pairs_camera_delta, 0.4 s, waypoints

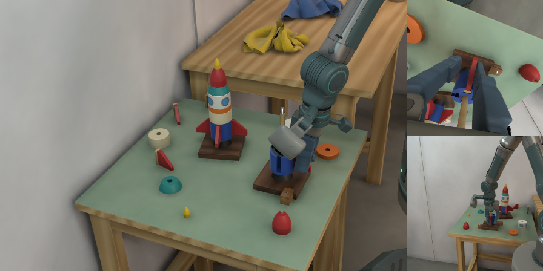R 231 71 1276, -8 81 58, -43 50 -75, 29. Base. Camera 823, -7 -84 -54

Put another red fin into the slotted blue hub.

position x=-3 y=-15 z=-39 | base forward=+0 left=+0 turn_left=+0.0
